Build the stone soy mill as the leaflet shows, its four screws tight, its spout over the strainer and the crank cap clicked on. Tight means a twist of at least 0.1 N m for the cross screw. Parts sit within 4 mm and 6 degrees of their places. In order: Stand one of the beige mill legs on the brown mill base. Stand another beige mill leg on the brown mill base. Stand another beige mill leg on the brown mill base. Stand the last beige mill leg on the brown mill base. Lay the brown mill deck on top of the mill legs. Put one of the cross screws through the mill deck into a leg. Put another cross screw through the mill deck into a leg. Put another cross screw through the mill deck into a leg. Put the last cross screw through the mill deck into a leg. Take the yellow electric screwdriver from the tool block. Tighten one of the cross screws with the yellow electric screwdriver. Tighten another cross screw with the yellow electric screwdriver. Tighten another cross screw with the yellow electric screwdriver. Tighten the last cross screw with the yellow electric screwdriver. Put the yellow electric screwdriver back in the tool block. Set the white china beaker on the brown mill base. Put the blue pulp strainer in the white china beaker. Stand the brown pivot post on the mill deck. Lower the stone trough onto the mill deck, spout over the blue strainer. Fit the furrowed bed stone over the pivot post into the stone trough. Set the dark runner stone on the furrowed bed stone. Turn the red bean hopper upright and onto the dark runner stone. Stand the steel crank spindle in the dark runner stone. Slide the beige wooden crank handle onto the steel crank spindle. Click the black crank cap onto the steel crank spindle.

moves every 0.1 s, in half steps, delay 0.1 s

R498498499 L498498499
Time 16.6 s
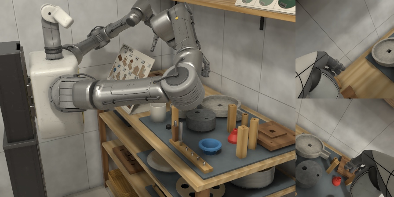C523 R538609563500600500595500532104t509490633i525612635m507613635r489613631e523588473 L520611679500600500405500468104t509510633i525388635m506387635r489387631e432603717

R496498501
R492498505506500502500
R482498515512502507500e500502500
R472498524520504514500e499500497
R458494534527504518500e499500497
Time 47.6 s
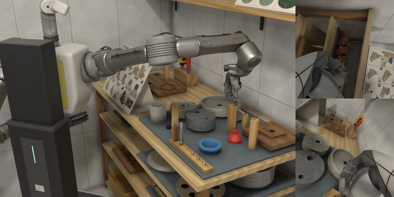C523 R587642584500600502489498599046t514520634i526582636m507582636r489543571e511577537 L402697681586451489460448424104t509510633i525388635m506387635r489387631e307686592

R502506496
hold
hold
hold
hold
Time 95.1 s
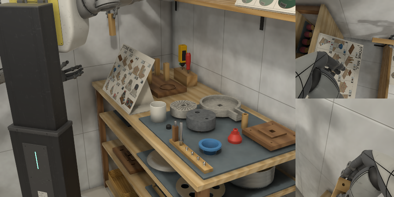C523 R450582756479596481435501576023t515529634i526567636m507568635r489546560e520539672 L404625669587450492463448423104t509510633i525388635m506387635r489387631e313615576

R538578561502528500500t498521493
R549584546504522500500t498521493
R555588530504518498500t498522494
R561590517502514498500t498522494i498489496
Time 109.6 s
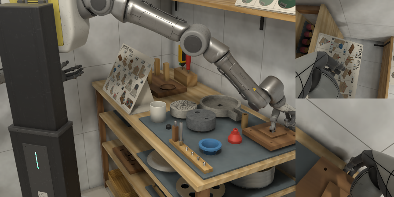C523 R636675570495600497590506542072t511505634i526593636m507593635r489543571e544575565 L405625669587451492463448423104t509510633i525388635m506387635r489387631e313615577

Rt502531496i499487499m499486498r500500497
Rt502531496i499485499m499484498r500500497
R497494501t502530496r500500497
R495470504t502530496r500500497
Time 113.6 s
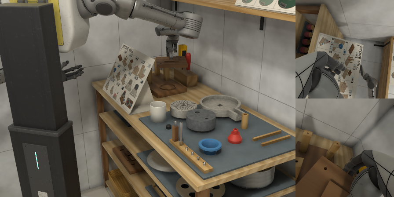C523 R529638734500600494498506600069t512508634i526593635m507593635r489547560e545573623 L405625669587451492463448423104t509510633i525388635m506387635r489387631e313615577

R420490582500468500500t499530496
R418492582500466500500t499530496
R418492582503466499500t499530496
R421500576501468498500t499530496
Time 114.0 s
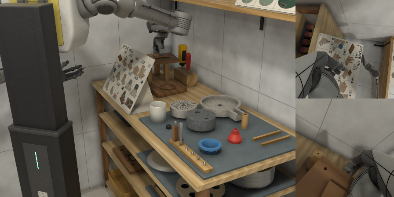C523 R511638754502600494471506596069t512508634i526593635m507593635r489547560e533573647 L405625669587451492463448423104t509510633i525388635m506387635r489387631e313615576

R430506567500470500500t499530496
R449518546500478500500t499530496
R472526524501488498500t499530496
R488518505501494498500t499530496
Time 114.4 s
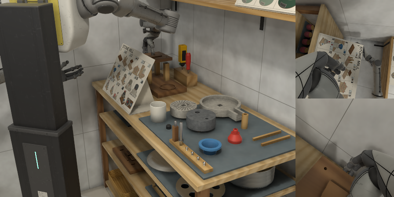C523 R500641764502600494456506590069t512508634i526593635m507593635r489547560e523574659 L404626670587450492463448423104t509510633i525388635m506387635r489387631e313615576

Rt499530496
Rt499530496
Rt499530496
R498496499t499530496
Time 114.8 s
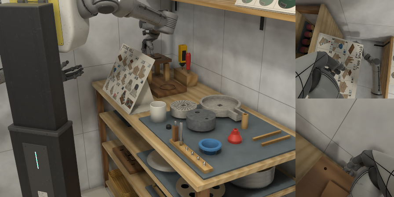C523 R500643765503600495455506589069t512508634i526593635m507593635r489547560e521575660 L405625669587451492463448423104t509510633i525388635m506387635r489387631e313615576

Rt499530496
R499498497498502499500t499530496
R501500498t499530496
R501504498499502497500t499530496
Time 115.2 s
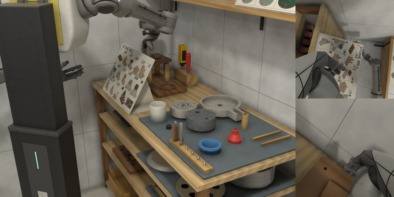C523 R500644765503600494456506589069t512508634i526593635m507593635r489547560e521575661 L405625669587451492463448423104t509510633i525388635m506387635r489387631e313615576

R498504499t499530496
Rt499530496
R499498497t499530496
Rt499530496
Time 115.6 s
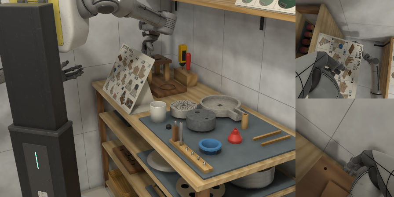C523 R500645765504600495456506590069t512508634i526593635m507593635r489547560e520576661 L405625669587451492463448423104t509510633i525388635m506387635r489387631e313615576

Rt499530496
Rt499530496
Rt499530496
Rt499530496
R500494496t499530496
Rt499530496
Rt499530496
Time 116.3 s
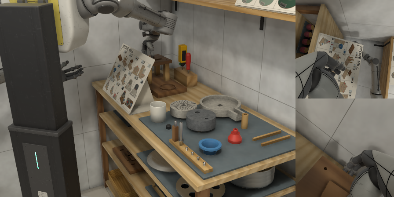C523 R500645765504600495456506590069t512508634i526593635m507593635r489547560e521576660 L405625669587451492463448423104t509510633i525388635m506387635r489387631e313615576

Rt499530496
Rt499530496
Rt499530496
R496498498t499530496
R496500498t499530496
R496504498t499530496
R496504498t499530496
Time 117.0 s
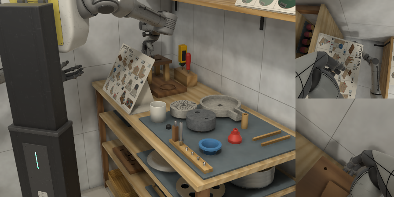C523 R500646765504600495456506590069t512508634i526593635m507593635r489547560e520576660 L405625669587451492463448423104t509510633i525388635m506387635r489387631e313615576

R497504496t499530496
R499504497t499530496
Rt499530496
Rt499530496
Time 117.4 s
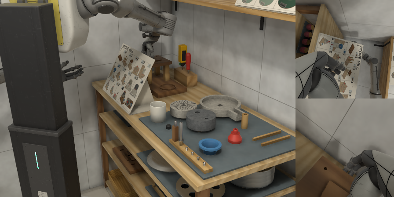C523 R500647765504600495456506590069t512508634i526593635m507593635r489547560e520577661 L405625669587451492463448423104t509510633i525388635m506387635r489387631e313615576

Rt499530496m499484498
Rt499530496
R499502497500500500500t499523498i499489500m499488499
Rt500508500i500496500m500496500
R499500497t500499500i500501500m500501500
hold
Ri500501500m500501500
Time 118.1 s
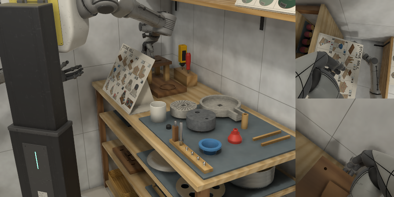C523 R500647765504600495456507590073t511505634i526594635m507594635r489547560e520577661 L405625669587450492463448423104t509510633i525388635m506387635r489387631e313615577

R499498497t500499500i500501500
Rt500498500i500503500m500503500
Rt499496500i500505500m500505500r500499503
Ri500504500r500497506
Ri500502500m500502500r500497507
R498492499t500501500i500497500m499498500r500498509e501492503
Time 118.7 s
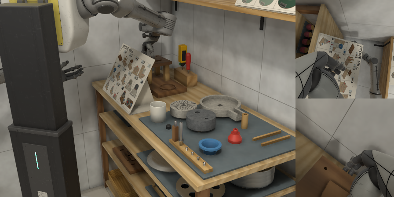C523 R500647765504600494456507590081t511502634i526599635m507599635r489545564e520577661 L405625669587451492463448423104t509510633i525388635m506387635r489387631e313615577

R499472497t501506500i500494500m499494500r500499506e510482503
R498448495t502509500i500491500m500491500
R500438473502504501500t502511500i500490500m500489500
R502442447503508499500t502511500i500489500m500489500
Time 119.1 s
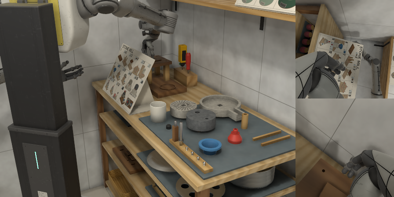C523 R500640764504600495456506590067t512508634i526592635m507592635r489543571e525573658 L405625669587450492463448423104t509510633i525388635m506387635r489387631e313615576

R514456420505514498500t502511500i500489500m500489500
R527468404504518500500t502510500i500489500m500489500
R538482396504522500500t501509500i500489500m500489500
R546488398504522500500t501509500i500489500m500489500
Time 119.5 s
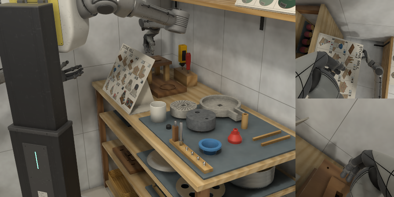C523 R504632748505600498467503594041t514521634i526578635m507578636r489543571e539572639 L405625669587451492463448423104t509510633i525388635m506387635r489387631e313615577

R550494402504522502500t501509500i500495500m500495500
R555498405502524501500t500502500i499499500m500499500
R560500405502526501500t500506499i499496499m500495499r500500499
R563502407501526503500t500499500i500498500m500498500r500501500
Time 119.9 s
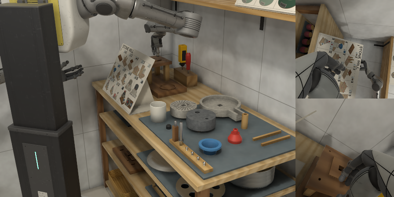C523 R513631730504600501481500598026t515529634i526571635m507571636r489543571e545572622 L405625669587451492463448423104t509510633i525388635m506387635r489387631e313615577

R567506408501526503500t500503500m500498500r500501500
R568508411502526501500t500506499i500498500m500497499r500500499e519474406
R567510413500526500500t501518495i499492497m500492496r500500497
R567512413499528502500t500500501i499500500m500501500r500499500
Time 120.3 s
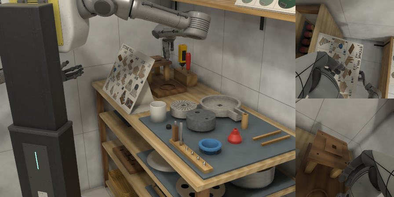C523 R529632709503600502502498600017t516534633i526568635m507567635r489544571e551567596 L405625669587451492463448423104t509510633i525388635m506387635r489387631e313615577

R569514414499528502500t499496502i500503501
R570516417499528502500r500500502
R568518416499528502500
R568520416499528502500t500499500
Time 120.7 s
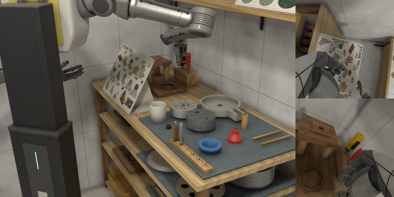C523 R542635694502600502520498598019t516534634i525568635m507569635r489543571e552563583 L405625669587451492463448423104t509510633i525388635m506387635r489387631e313615577

R568522416500528500500
R567524417500528500500
R564528418497528501500
R563528416497528501500
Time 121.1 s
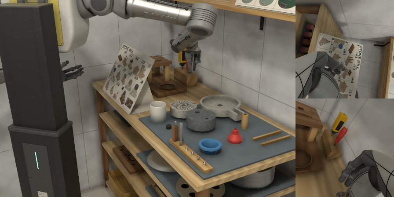C523 R557640676501600502540498592020t516533634i525569636m507569635r489544571e550558569 L405625669587451492463448423104t509510633i525388635m506387635r489387631e313615577

R562530415497528501500
R557532415497526501500e488488458
R553530419497522501500
R547524425498518499500
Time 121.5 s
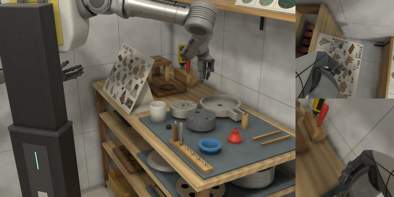C523 R570646658499600500557501582020t516533634i525569636m507569635r489544571e547555559 L405625669587451492463448423104t509510633i525388635m506387635r489387631e313615577

R535516439498512499500
R525510455498506499500
R515502476
hold
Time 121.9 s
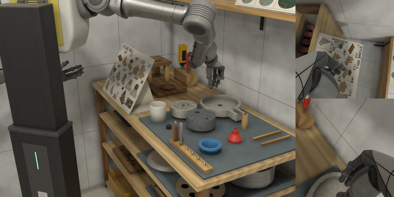C523 R579650645499600499564502577020t516533634i525569636m507569635r489544571e545553553 L405625669587451492463448423104t509510633i525388635m506387635r489387631e312615577

R497498501
hold
hold
hold
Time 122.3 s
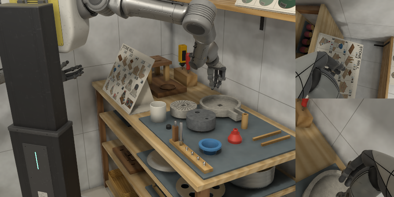C523 R579651644499600499564502577020t516533634i525569636m507569635r489544571e545553553 L405625669587451492463448423104t509510633i525388635m506387635r489387631e313615577

R497498501
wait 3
B501501496
B502504482
B505509464
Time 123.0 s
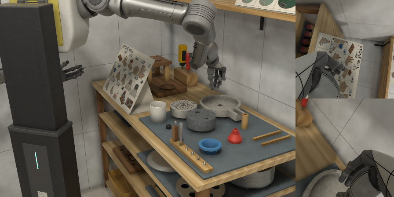C523 R580651643499600499565502576020t516533634i525569636m507569635r489544571e545553553 L405625669587451492463448423104t509510633i525388635m506387635r489387631e312615577

B507513449
B509515439
B510516435
B509515438
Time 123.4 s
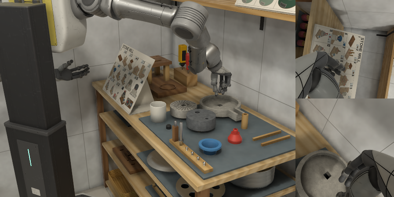C523 R580651616499600499577502563020t516533634i525569636m507569635r489544571e530553532 L413625672584450476450448431104t509510633i525388635m506387635r489387631e306615599

B507512449
B505508464
B503505482
B502508490
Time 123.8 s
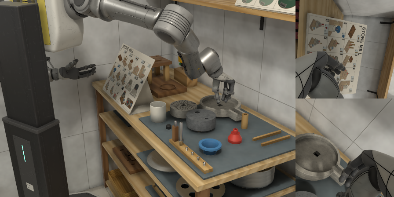C523 R579651599499600499584502554020t516533634i525569636m507569635r489544571e520554522 L419625673581451467442448437104t509510633i525388635m506387635r489387631e304615611

B503519486
B506533476
B509545466
B511554459
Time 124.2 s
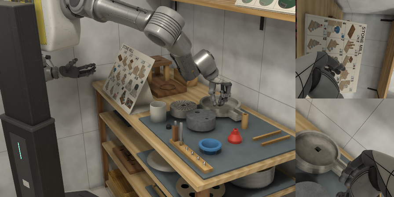C523 R572651595498600499587502550020t516533634i525569636m507569635r489544571e511553521 L417625678579451463439448440104t509510633i525388635m506387635r489387631e299615621

B512560455
B512561455
B512557457
B511550462
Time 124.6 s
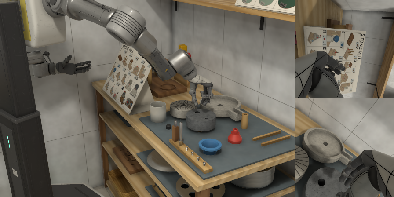C523 R552650592499600499592501539020t516533634i525569636m507569635r489544571e483553525 L408625694573450454432448449104t509510633i525388635m506387635r489387631e286615650

B508540469
B505526480
B502511491
hold
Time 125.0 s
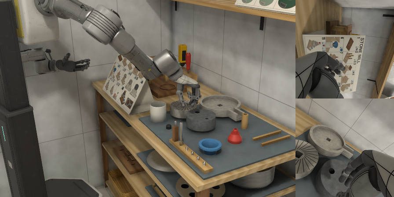C523 R540650590499600499595501531020t516533634i525569636m507569635r489544571e463554530 L405626704569450448428448454104t509510633i525388635m506387635r489387631e278615673

R503504494
hold
hold
hold
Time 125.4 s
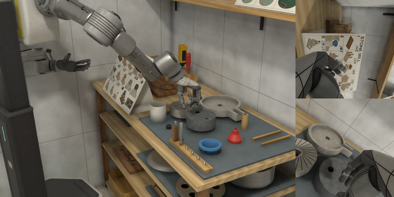C523 R541651589498600499595502531020t516533634i525569636m507569635r489544571e463554529 L406625702570451448428448454104t509510633i525388635m506387635r489387631e279615672

hold
hold
hold
hold
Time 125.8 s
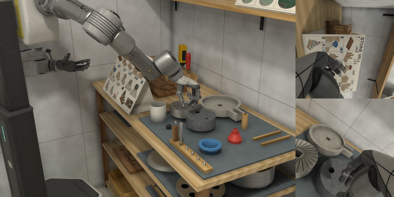C523 R541651590499600499595502531020t516533634i525569636m507569635r489544571e463554530 L405625702570451448428448454104t509510633i525388635m506387635r489387631e278615673

hold
R502498478498502502500
R508498449497506506500
R516494424495510512500
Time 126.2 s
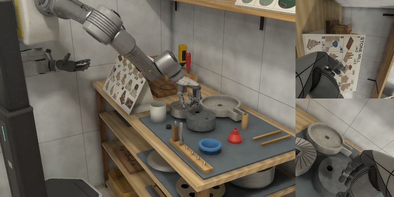C523 R542651584496600498596504529020t516533634i525569636m507569635r489544571e464551529 L405625702569451448428448454104t509510633i525388635m506387635r489387631e278615672

R523488412493516517500
R526484404491520517500
R526484400491524515500
R520490398491524511500
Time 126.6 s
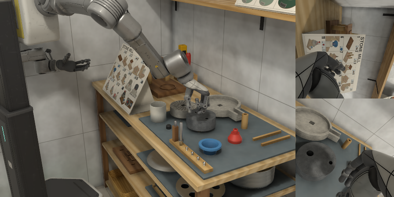C523 R546649567486599495597515518020t516533634i525569636m507569635r489544571e468540532 L406625702570451448428448454104t509510633i525388635m506387635r489387631e278615672

R511498395492524505500
R501510396496522496500
R491520396499520488500
R484532399501516484500
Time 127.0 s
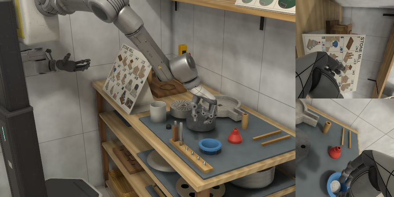C523 R548651543485599495599515500020t516533634i525569636m507569635r489544571e467537531 L406625702570451448428448454104t509510633i525388635m506387635r489387631e278615673

R476542406504514480500
R473550418504510480500
R472556432504508482500
R481552459503504488500
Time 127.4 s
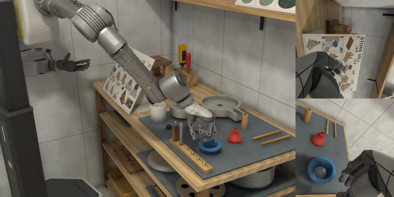C523 R544661525497600499600503492020t516533634i525569636m507569635r489544571e453554523 L405625702569451448428448454104t509510633i525388635m506387635r489387631e278615673

R489546483501502494500
R498526498
hold
R500498502500500498500
